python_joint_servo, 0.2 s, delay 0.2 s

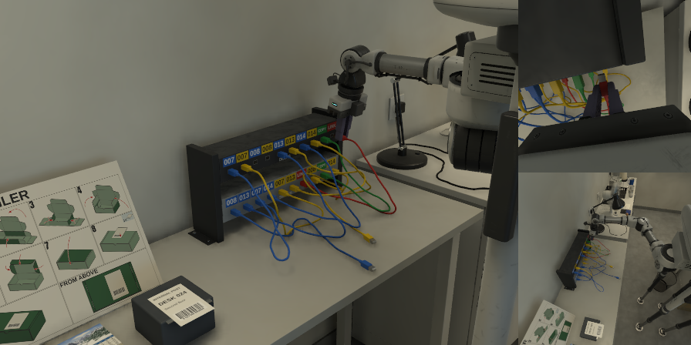R joints 69 93 -89 79 -89 80 -170, 805 -292 955, 19 0 -98, 2 -100 0, 13. Torso joints 665. Camera -182 848 1457, 71 -60 -38, -65 -76 -3
arm.servo_j([1.203, 1.623, -1.559, 1.386, -1.558, 1.401, -2.972])
arm.gripper.move(0.013)
torso.move(0.665)

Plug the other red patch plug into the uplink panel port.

arm.servo_j([1.177, 1.623, -1.560, 1.347, -1.557, 1.402, -2.985])
arm.gripper.move(0.000)
